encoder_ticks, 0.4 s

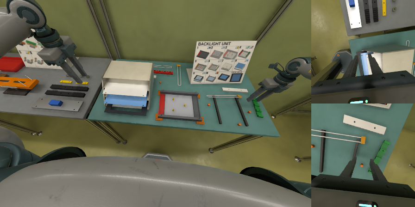R joints 95 70 -113 83 -85 72 5, 571 -590 83, 0 1 -100, 13 -99 -2, 53. L joints 76 71 -58 120 95 -108 -41, 477 418 267, 0 0 -100, 100 0 0, 40. Torso joints 775. Base. Head 6 57. Camera 124 6 636, 54 5 -84, 10 -100 0
3132,2841,762,2994,1081,2869,2102,53,2911,2852,1393,3408,3131,814,1576,40,775,0,0,2048,2113,2699

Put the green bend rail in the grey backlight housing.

3093,2820,746,2814,1140,2832,2099,53,2910,2852,1392,3408,3131,814,1576,40,775,0,0,2048,2111,2698
